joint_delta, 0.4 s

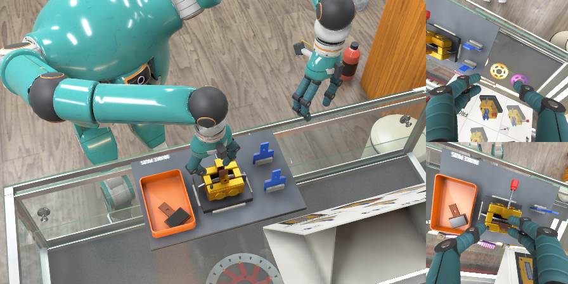R joints 141 35 -97 59 -49 93 140, 544 11 131, -10 10 -99, -1 99 11, 37, tips 0 -27 145, 12 27 146, -12 26 147. L joints 151 73 -111 77 -55 87 124, 570 270 180, 14 -14 -98, -7 99 -15, 56, tips 0 37 146, 12 -36 147, -12 -36 147. Torso joints 408. Camera 1065 -325 1054, -50 32 -81, 55 83 -1

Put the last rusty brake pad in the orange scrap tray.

R483451510397517538463501t500500500i500500500m500501500 L500500500500500500500501t500500500i500500500m500500500
